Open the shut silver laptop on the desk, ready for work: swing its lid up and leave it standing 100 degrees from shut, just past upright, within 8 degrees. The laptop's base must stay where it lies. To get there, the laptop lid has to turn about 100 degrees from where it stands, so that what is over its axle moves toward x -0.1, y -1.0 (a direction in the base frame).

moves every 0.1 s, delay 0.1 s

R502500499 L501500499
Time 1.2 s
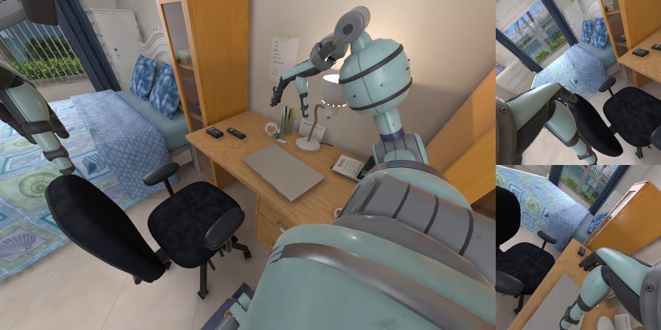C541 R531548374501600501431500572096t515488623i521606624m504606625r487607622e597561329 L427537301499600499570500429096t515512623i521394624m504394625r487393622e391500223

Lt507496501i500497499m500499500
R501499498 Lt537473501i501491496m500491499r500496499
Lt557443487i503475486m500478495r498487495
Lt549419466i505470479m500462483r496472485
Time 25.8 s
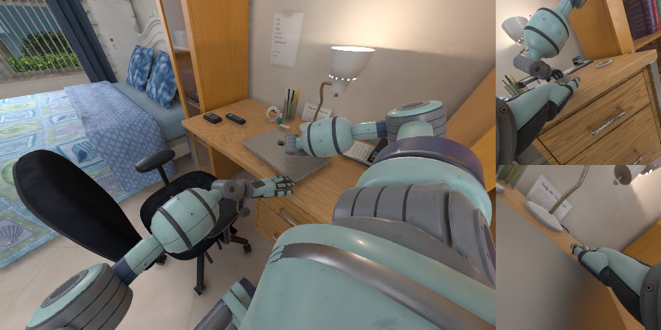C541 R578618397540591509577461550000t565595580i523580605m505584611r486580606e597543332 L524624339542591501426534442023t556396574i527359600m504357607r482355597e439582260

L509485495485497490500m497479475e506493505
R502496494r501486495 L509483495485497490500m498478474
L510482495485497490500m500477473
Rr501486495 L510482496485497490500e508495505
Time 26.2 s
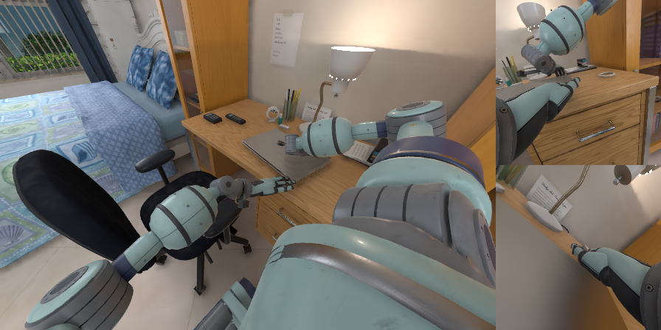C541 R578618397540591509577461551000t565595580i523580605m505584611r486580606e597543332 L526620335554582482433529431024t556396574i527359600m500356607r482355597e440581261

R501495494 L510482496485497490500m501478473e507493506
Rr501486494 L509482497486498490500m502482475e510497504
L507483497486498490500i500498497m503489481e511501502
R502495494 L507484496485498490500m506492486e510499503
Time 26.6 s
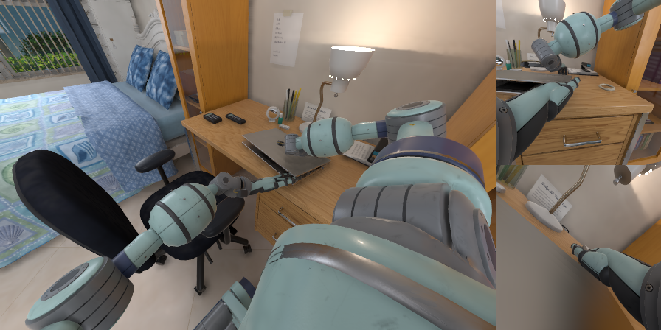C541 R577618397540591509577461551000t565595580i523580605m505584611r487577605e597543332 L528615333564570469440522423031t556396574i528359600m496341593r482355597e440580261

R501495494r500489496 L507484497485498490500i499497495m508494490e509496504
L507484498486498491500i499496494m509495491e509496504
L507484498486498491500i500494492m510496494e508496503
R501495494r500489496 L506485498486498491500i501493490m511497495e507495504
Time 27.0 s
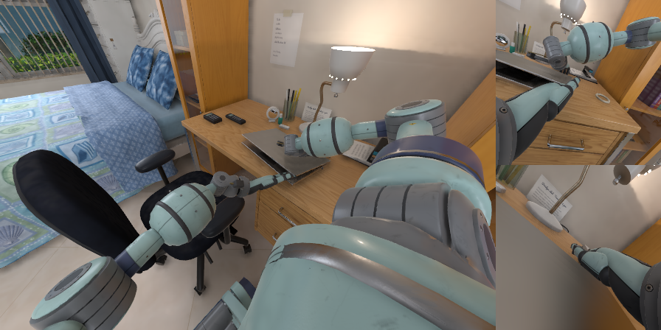C541 R577618396540591509577461551000t565595580i523580605m505584611r487578605e596542332 L530609331576548457447509416031t556396574i526362604m496338589r482355597e441580262

R500495494 L505486499486498491500i501494491m512498498e506492505
R500495494r500492497 L505485498487498490500i500496494m513500501e505493505
Rr500493497 L504487498490499492500i500500499m515502502e507496505
Rr501493498 Lm513502503
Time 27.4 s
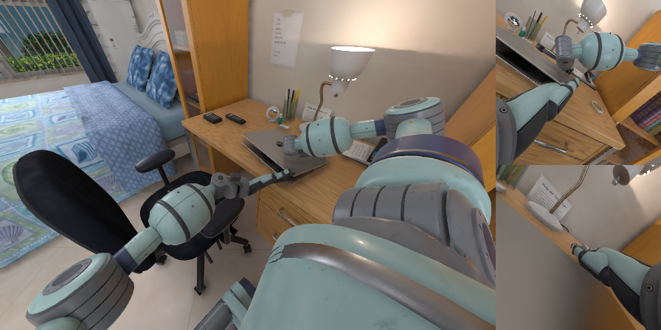C541 R576618396540591509577461550000t565595580i523580605m505584611r486575605e596541333 L531604331583529453452497412034t556396574i526357598m499337589r482355597e440578262

Rr501494498 Li500501500m514504505
R502494496r501495498 Li500500499m514506507
Li501497496m514507508
Rr500496499 Lm513506507
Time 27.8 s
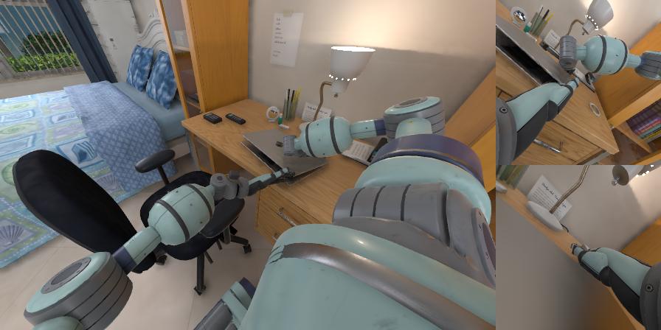C541 R576618395540591509577461550000t565595580i523580605m505584611r487575605e595541333 L532603331585524453453494412030t556396574i526361602m503341594r482355597e440577262

Li500495494m512506506
Rr501497499 Li500495494m511505505
R503495497r501498499 Li500496494m510503503
Li499499498m510503503
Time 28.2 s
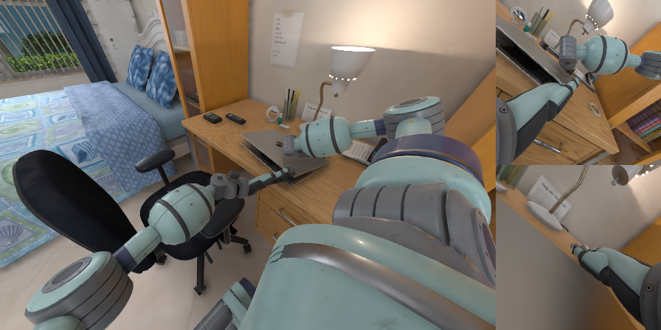C541 R576618395540591509577461550000t565595580i523580605m505584611r487575605e595541333 L532603331585524453453494412028t556396574i527359600m506346601r482355597e440577263

Rr500498499 Li500498497m509503503
Rr500498500 Li500501500
Rr500499500 Li500498497
Li500497496
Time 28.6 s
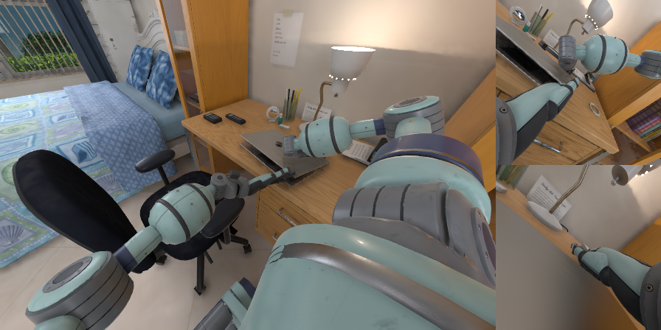C541 R576618395540591509577461550000t565595580i523580605m505584611r487577606e595541333 L532603331584525452452494412027t556396574i527360601m506348603r482355597e440577263

Lm508501501
Rr500499499 Li500496494
Li500496495m508500500
Rr500500499 Li500497496m507500500
Li500497496m507500499
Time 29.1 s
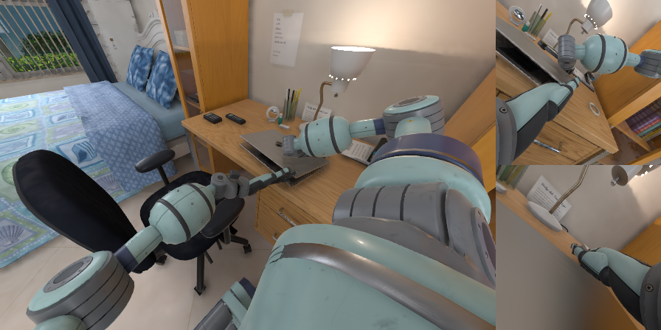C541 R576618395540591509577461550000t565595580i523580605m505584611r487578605e595541333 L532603331584524452452494413028t556396574i527358599m506347603r482355597e440577263

Rr500499500
Rr500499500
R505495498 L501497498
R508495500 L500500498m508498498
R511494502 L498504497m508498497
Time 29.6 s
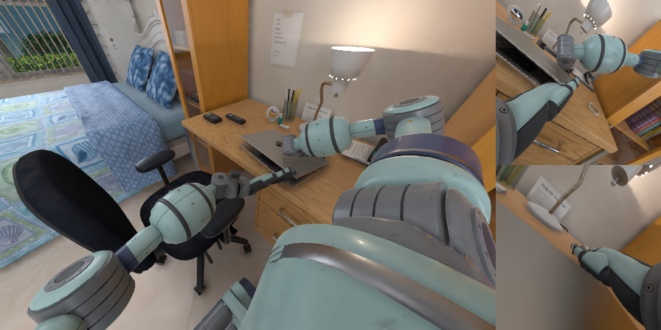C541 R576618396540591509577461550000t565595580i523580605m505584611r487578605e596541333 L532603331584524451451494413028t556396574i526358599m505348603r482355597e441577263

R512493504 L496504496504501501500m507498497
R512490506r500501500 L494503495506501502500i500498498m505498497
R509484508500501500500 L493504495509501504500i498499498m504499498e497506496
R504479509500502500500 L493506496512502506500i498499498e498505497
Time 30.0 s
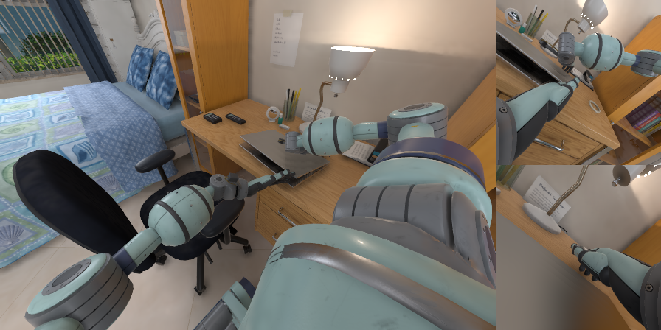C541 R579615399540591509578461549000t565595580i523580605m505584611r487578605e597544331 L530605330582531452450500413029t556396574i528357598m509346601r482355597e439579262

R496476509 L495508497514503508500i498499497m502500500
R488476510500501500500 L497509499515503509500i499501500
R479479511501501500500 L497509500516502509500i500497496
R474484511501501500500 L497510501516502509500m496501501
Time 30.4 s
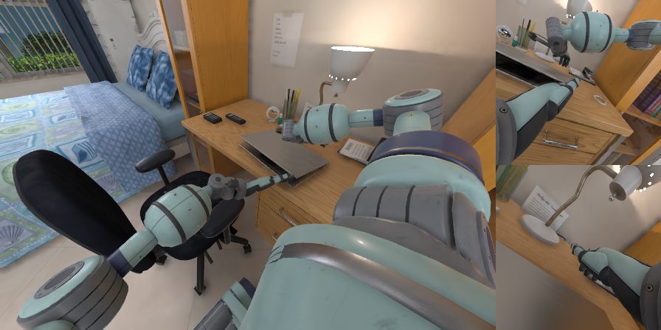C541 R574607404540591508579461547000t565595580i523580605m505584611r487578605e593538335 L528609330576548456446510417028t556396574i526360601m511346601r482355597e438579262

R475490509500501500500 L497510502516503509500i501497496m494501501
R480494506 L498509502516503509500i501497497
R489497503 L498509503516503509500i501497496
L498509503516503510500
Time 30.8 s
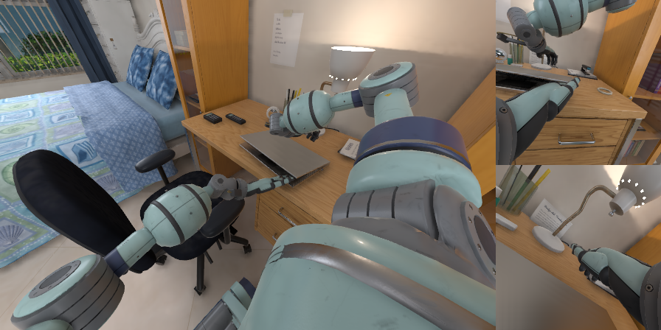C541 R564604408541591508579460546000t565595580i523580605m505584611r487578605e579527343 L526616332566569469439524424028t556396574i527358599m505347602r482355597e437578262

L499508504516502509500i500498498e502496504
L499508506516502509500i500497496
L499507507516503509500i500498497
L500507507516503509500
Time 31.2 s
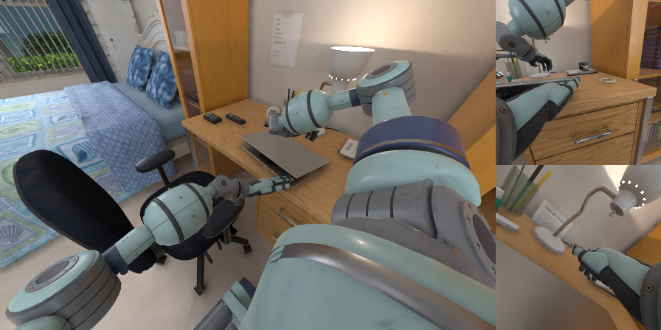C541 R563604409541591508579460546000t565595580i523580605m505584611r487578605e579527343 L525620336555582485433533434029t556396574i527356596m505347602r482355597e436575263

L500507507516502509500i500501501
L500506507515503509500
L499505508515503509500e507506499
L499505507514502509500e505507498
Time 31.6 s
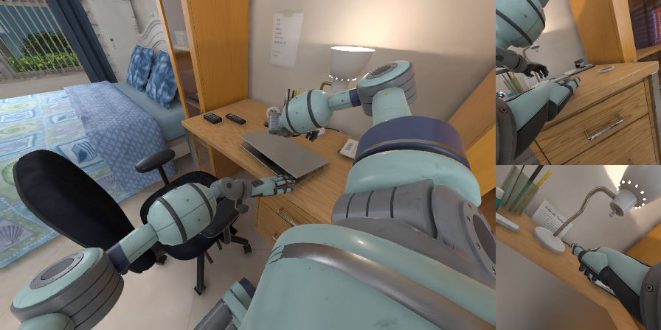C541 R564604409541591508579460547000t565595580i523580605m505584611r487578605e579527343 L524623340544590501426537444029t556396574i527357597m505347602r482355597e437575263

L500505504510501506500e505507498
L500506502506501503500e505507497
L500506500503500502500
L500505498501500501500
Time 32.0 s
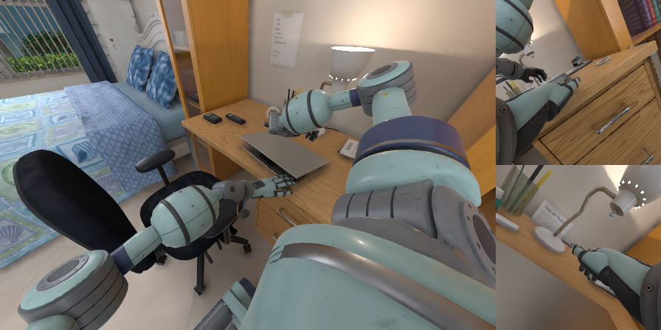C541 R564604409541591508579460546000t565595580i523580605m505584611r487578605e579527343 L523627343537592513422539450029t556396574i527357597m505346601r482354596e439576263

L500503498m499500501
Lm499501502
L501501498
Lm499501500r500502503
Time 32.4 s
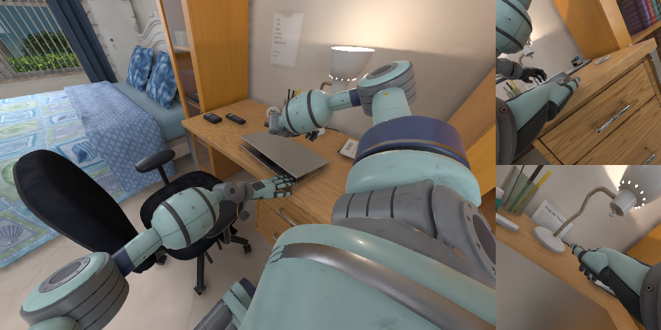C541 R564604409541591508579460546000t565595580i523580605m505584611r487578605e579527343 L523627343538592514422539451030t556396574i527356597m504345600r482353595e439577263

L501502498r500503503
L500506498m500502502r500504504
L500509498
L500510498
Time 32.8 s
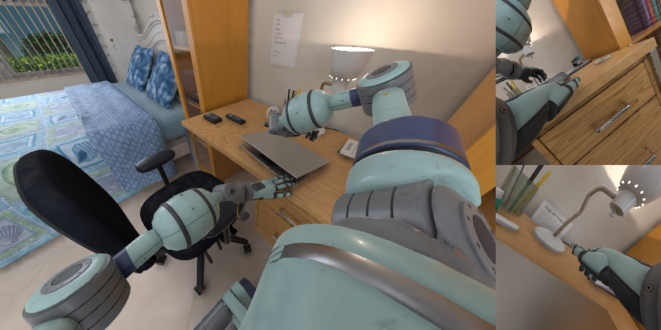C541 R564604409541591508579460546000t565595580i523580605m505584611r487578605e579527343 L524628343538591514423540451031t556396574i527355595m504344598r482352594e439578262

L500510498m500504505r500505505
L500510498i500503504r500507508
L500510498i500504505r500508509
Lm499506507r500509511
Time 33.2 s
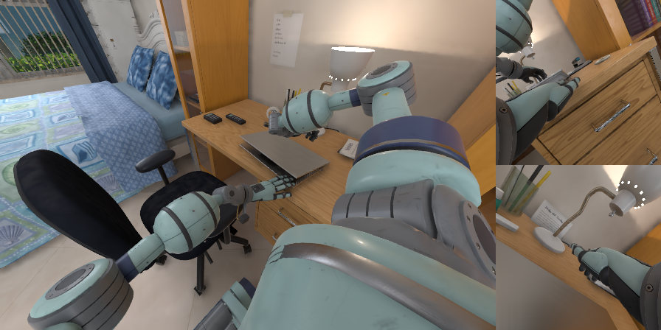C541 R564604409541591508579460546000t565595580i523580605m505584611r487578605e579527343 L524629343540590515423542452033t556396574i527354593m504343597r482351591e440580261

L499509498i500505506m499507508
Li500506506r500510512
Li500505506m500507508
Ri500501500 Li500506507m500507508r499509510
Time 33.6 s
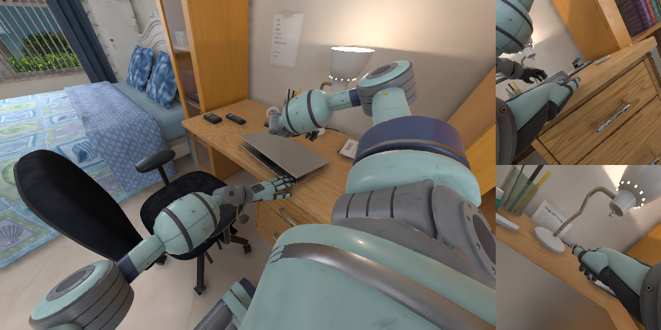C541 R564604409541591508579460546000t565595580i523580605m505584611r487578605e579527343 L524629344541590516424543452032t556396574i527355594m504344598r482352593e440581261

Rt499501499i500510505m500505503r500501501 Lm499507509r499510511
Rt496504497i501532508m500523509r499512507 Li499507507r499510512
Rt497504497i502546502m499549504r498534509 Li499507507m499509510r500511512
Rt495505497i503545490m499553494r497552498 Li499507508r500512513
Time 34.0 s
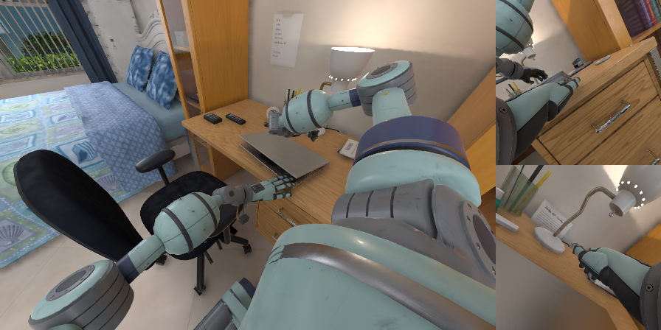C541 R564604409541591508579460546000t562599577i524613614m505611621r486594614e579527344 L524629344541590516424543452031t556396574i527356595m504344599r482352594e440581261

Rt496504498i502528486m499538486r497544490 Li500507507m500509510r500513513
Rt495503499m500517489r498529485 Li500507507m500510511
Rt496502500i500506494m500509491r499514490 Lm500510511r500513513
Rm500506494r500507494 Li500507508r500513513
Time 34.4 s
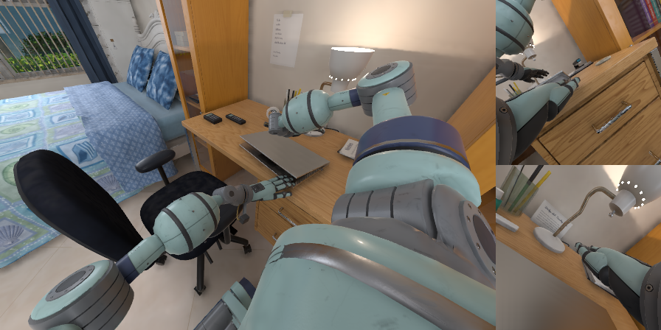C541 R564604409541591508579460546028t557603576i527641599m504650606r482643600e579527344 L524629344541590517424544452030t556396574i527357597m504345601r482354595e440581261

R499499499e483495507 Lr500513513
R489496500499499502500t499501499i500501499e474486509 L498513497
R476493499499498504500r500500499e468483510 Li500506506r500514513
R462490493499497504500t500501499r500500499 Lr500514514
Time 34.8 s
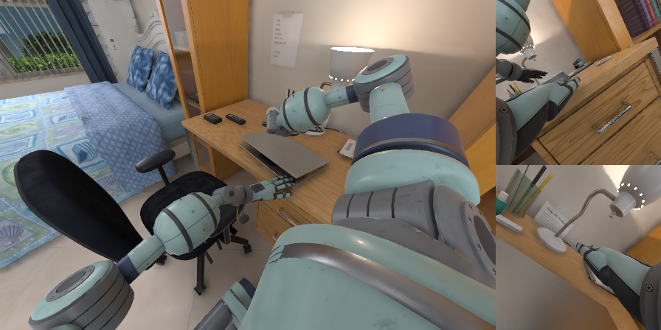C541 R560603409539592508580462547030t556604575i526644597m504654602r483644600e576525344 L524629344541589517424544452030t556396574i527357597m504346601r482354596e440581261

R454491486499497504500r500499500
R452492481499497504500r499503496e458482509
R452493478499497504500t499500500e456483508
R452494476499498504500t501500500e459487506
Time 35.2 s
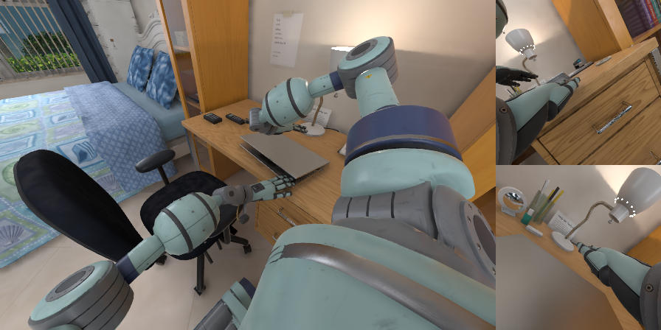C541 R536599401532594509579468552029t555604574i527644597m504654602r483641602e562515347 L524629344542589517424544452029t556396574i527357597m504346601r482354596e440581261

R454497474498498504500t501500500 Lr500515514
R454498473498498505500r500503496 Li500505506
R455499473498498505500t499500500 Lr501515514
R456501472499497504500t501500500 Li500505505r501515514
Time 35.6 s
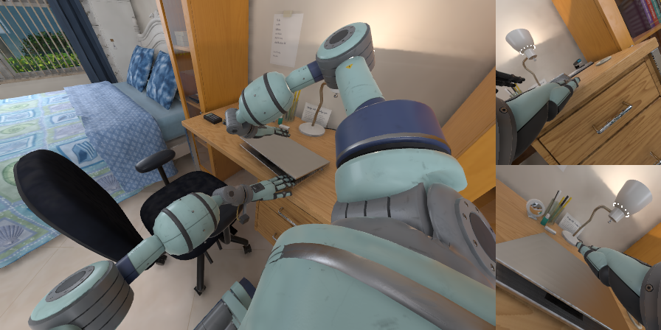C541 R515598389526596508579474555030t556604574i527644597m504654602r483642601e549512348 L524628344542589517424544452029t556396574i527357598m504346601r482354596e440581261

R456503471499497504500t499500500 Li500504505r501516514
R457507470498497505500 Lm500509509
R458511470498496506500t499500500 Li500504504r501516515
R462519471498495508500 Li500508508m500510509
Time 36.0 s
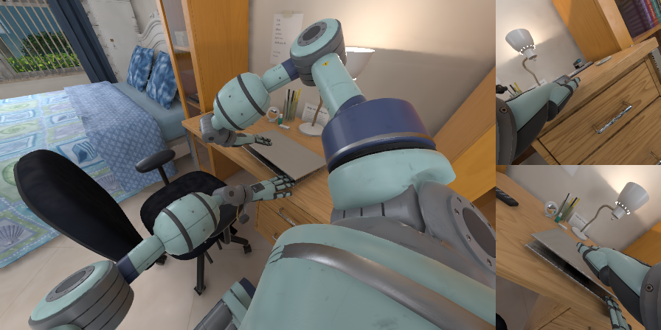C541 R495601376519598508578480560030t555604574i527644597m504654602r483642601e535511348 L524628344542589517424544452029t556396574i527357598m504346602r482355596e440581261

R470526474498494509500e474518503 Li500504504
R488529487498495507500
R504527499498497505500 L498514496i500503502m501510509
R513516506e500508502 L498513496i500503501m501509508
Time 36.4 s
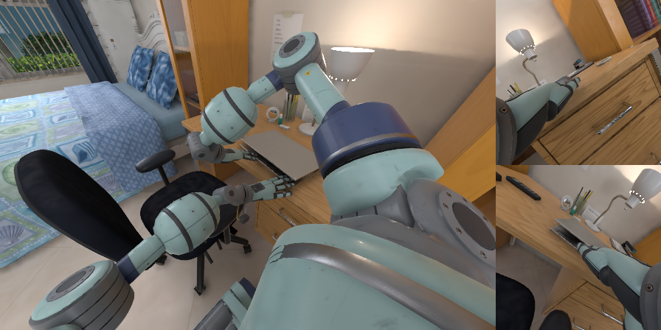C541 R487612369509599507575488565030t555604574i527644597m504654602r483642601e530516349 L524628344542589517424545452028t556396574i526358599m504348602r482355598e440581261

R516505510 Lr502515514
R517500512 Li501503501m501508508
R517499511 Lm501508508
R510499507 Li501501501m501508508
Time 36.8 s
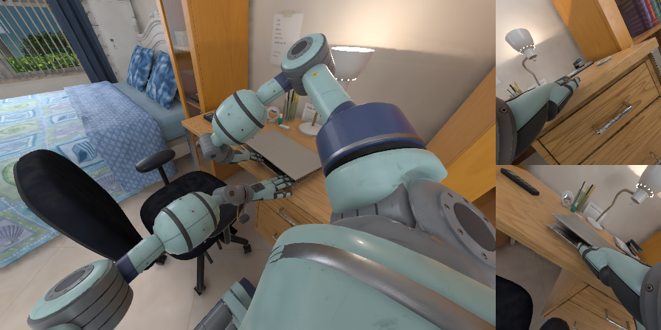C541 R494614374508600506575490566029t555604574i527644597m504652604r483642601e536516350 L524628344541590517424544452029t556396574i527358597m504347601r482354597e440581261

Rm500501498 Lm501508509
R503499501m500504495 Li500501501r502517515
R503499501m500505494 Li500501501
R503500501501500500500m500505494 Lm501510510
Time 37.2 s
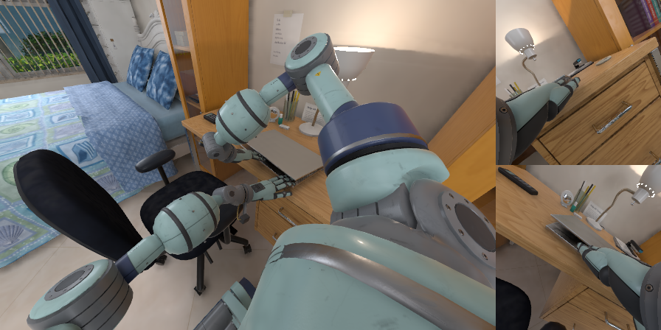C541 R494614374508600506575490566027t555604574i527644597m505648607r483642601e537516350 L524628344541590517424544452029t556396574i527357596m504346601r482354596e440581261

R504505502504499497500m500506494
R506510503506498494500m500506493 Lm501510511
R508510504506497494500m499507492e475505499 Li500501502
R509506504505498494500m499506492e474501497 Lr502518516
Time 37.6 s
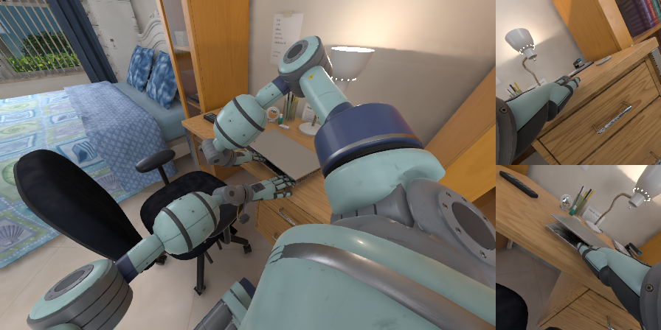C541 R496617375513598512573482566028t555604574i527644597m505650606r483642601e533517350 L524628344541590517424544452029t556396574i527357596m505346602r482354597e440581261

R508501504504499495500m499507491 Li499501503m500509510
R508497505504500496500m499508490 Li499503504m500510510
R507492506504501496500m499509490 Lm501511511
R506488505504502496500m499509489 Lm501512511
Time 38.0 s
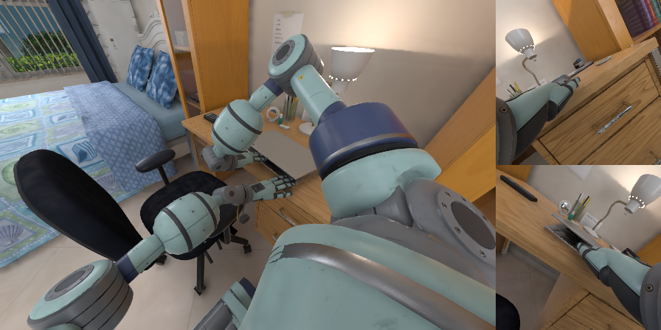C541 R498618377519596518570473566028t555604574i527644597m504650606r483642601e527517349 L524628344541589517424544452029t556396574i527357598m504347602r482355597e440581261

R506485505505504496500m499510488e493504500 Lm501510510
R507483504505505495500m499510487e494504500 Lm501509509
R510480502504506496500 Li500502502
R513476499503507497500m497508489 Lr502518516
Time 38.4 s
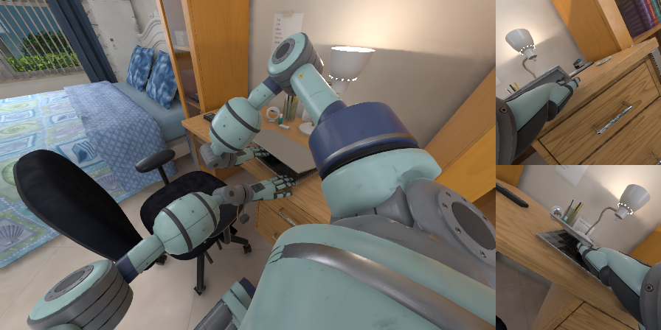C541 R501612378526594522572466560030t555604574i527644597m506654601r483642601e528515349 L524628344542589517424544452029t556396574i527357598m505347602r482355597e440581261

R518471496501508499500m497507491
R521468495500507501500m496506491 Li499502502
R525465495498508503500m496505492 Li499501502
R527462495497508504500m495505493e531481493 Li499501501m500510509
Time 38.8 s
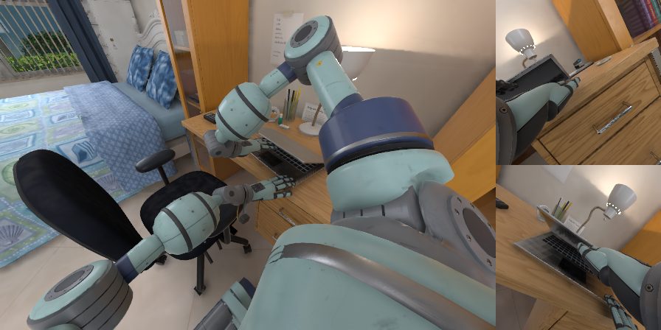C541 R508600376525595517579470553029t555604574i527643597m506652605r483642601e540508347 L524628344541589517424544452029t556396574i527357598m505347602r482355597e440581261

R528463497497508505500i500501499m495509487e533482491
R528464500497509506500i500501498 Li499505505
R528466505497509506500i500500499m496511484 Li500501500
R528468509497508505500i500501499 Li500500499
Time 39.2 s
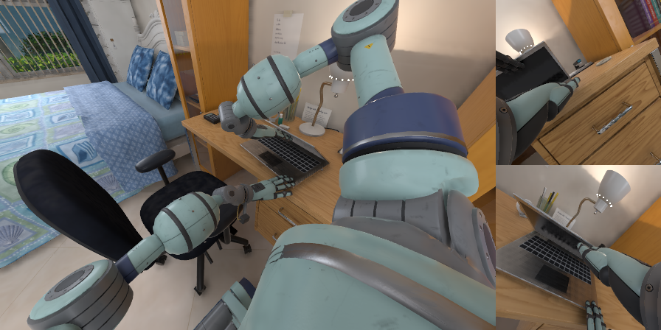C541 R517587375517598510586481547027t555604574i527642598m504650606r483642601e555503344 L524628344542589517424544452028t556396574i526358599m504348603r482356598e440581261

R529471512498506504500i500502498m497511483e523496491 Lm501508508
R530473515499503502500i500502497m498511483e515488488 Li501500498
R531476518499502501500i500502497m498511482e509487489 Li501500498
R532479520500501500500i500501499m499511482e509494492 Li501500498m501509509
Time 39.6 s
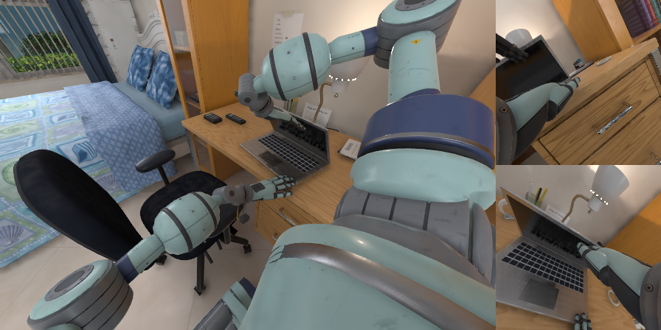C541 R528576380510599505590489542028t555604574i527644596m503651605r483642601e572501338 L524628344541589517424544452028t556396574i526358599m504347602r482355598e440581261

R532483521500501500500i500500501m499510482e510501496 Li501500497r503517515
R533486521500501500500e509504498 Li501499496
R532488521500501501500i500499501m499508485e507505499 Li501499496
R531492520i500501499m500509485e504504500 Li500500499m500509509
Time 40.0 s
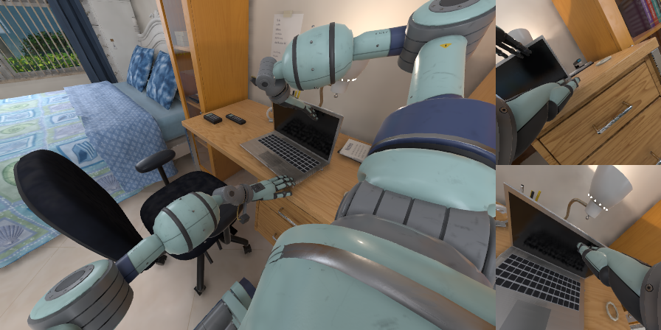C541 R541570390506600503591493542029t555604574i527644597m503652600r483642601e584503332 L524628344541590517424544452029t556396574i527357595m505347602r483355597e440581261

R529494518500500500500i500500499m500508488 Li499501502
R528496517500500500500i500499500
R525498515500501500500i500499501m501509491 Li499501503r502518516
R522499513500501500500m502509491r500499500 Li500501502
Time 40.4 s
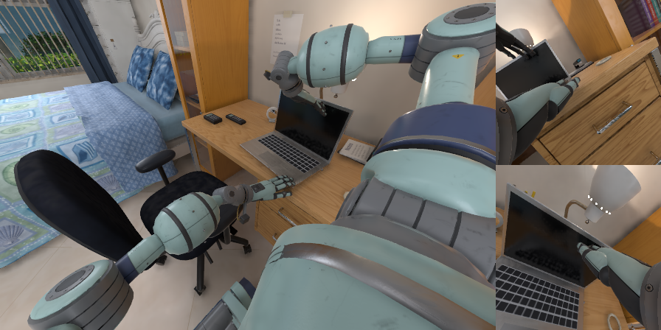C541 R550569397505600502591495541029t555604574i527643596m503653597r483642601e589507331 L524628344541590517424544452029t556396574i527357596m504347602r482355597e440581261

R518500510m502508492r500503496 Li500501501m500509510
R514500507 Li500500501
Rm503506494 Li500499500
R506499501 Lm500509509
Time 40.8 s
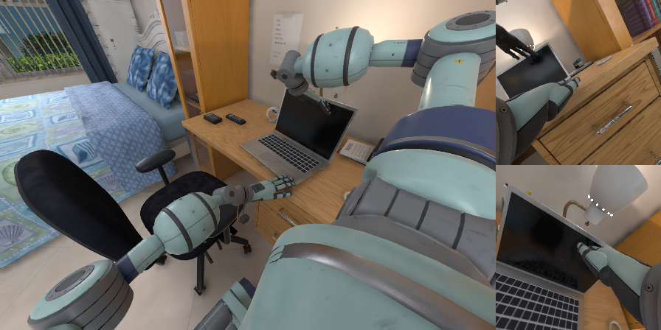C541 R554570400505600502591495541031t555604574i527644597m503656596r483642602e590508330 L524628344541590517424544452030t556396574i527356597m504346602r482355597e440581261

hold
Rm503505494 Lm500508508
R504499500 L498511497m500509509
R500498497 L499509497r502519517
R494497493m503502498 L499504497
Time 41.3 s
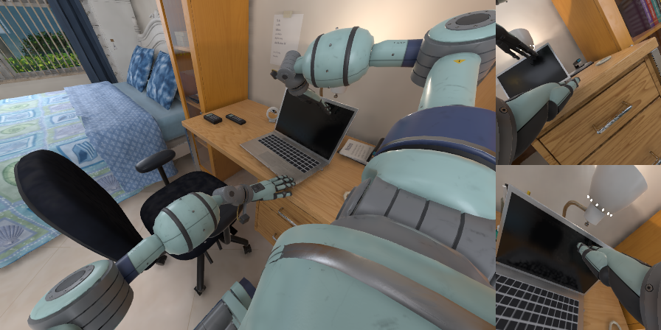C541 R554569400505600502591494540032t555604574i527644597m505659595r483642601e590508330 L524628344541590517424544452030t556396574i527356597m504347602r482355597e440581261

R484496488m500496506 L499494497
R476494484m498495508 L499483496
R470493482 L496474494r502513511e490486504
R466492482 L490468491m500496496r502507505e483487501
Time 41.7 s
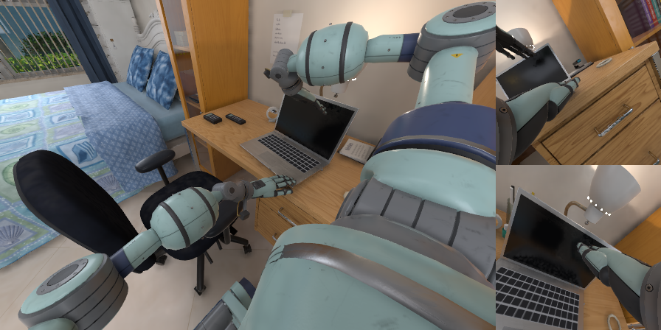C541 R545568394505600502591494541031t555604574i527644597m505656599r483642601e584503331 L524623343538591514423540451025t556396574i527356597m504355610r484368610e436575263

R466492483m500499501 L482468486m500493493r500492494
R470492485500500501500m500499501 L478473482m500493493r498485487
R477494488m500498502 L478481482m500496496r498486487
R485496492 L484489485m500498498
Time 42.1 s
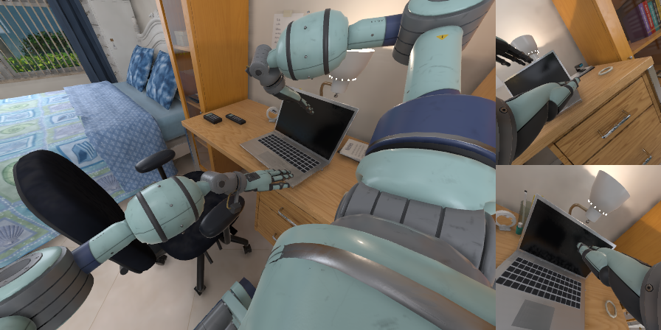C541 R531565389505600502591494541030t555604574i527644597m504655600r483642601e577498333 L517612338537592513422539451029t556396574i527356597m504348604r484363606e426570261

R494498496 L492495491
R500499498 Lr500499498
hold
hold
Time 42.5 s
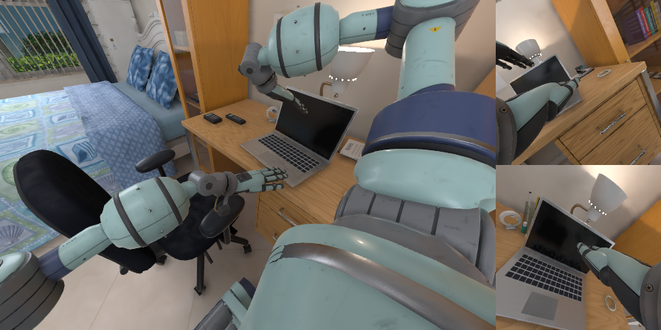C541 R527564387505600502591495541030t555604574i527644597m504653602r483642601e573496334 L512609335537592513422539451030t556396574i527356597m504346602r483356598e420568259

hold
Rr500499500
Rr499503496
hold
hold
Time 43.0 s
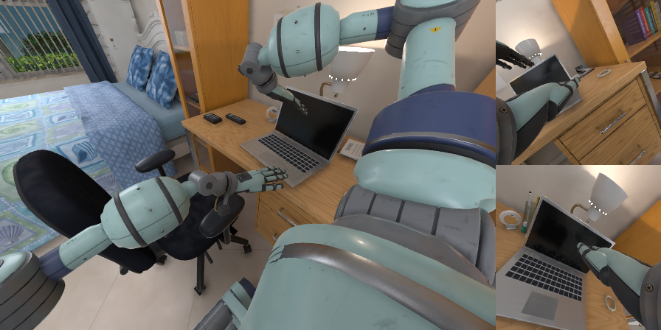C541 R527564387505600502591495541030t555604574i527644597m504653602r483640603e573496334 L512609335537592513422538450030t556396574i527356597m504346602r483355597e420568259

hold
Rr500503496
hold
hold
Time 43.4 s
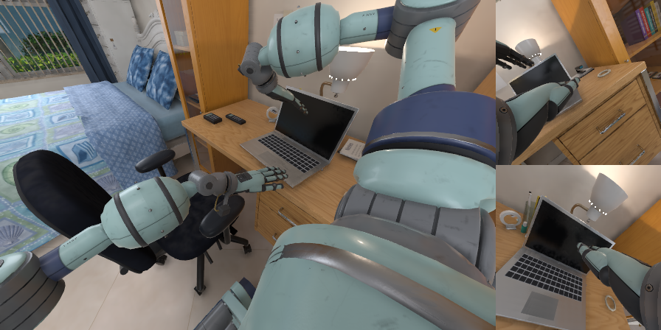C541 R527564387505600502591495541030t555604574i527644597m504653602r483642601e573496334 L512609335537592513422538450030t556396574i527356597m504346602r483355597e420568259

hold
hold
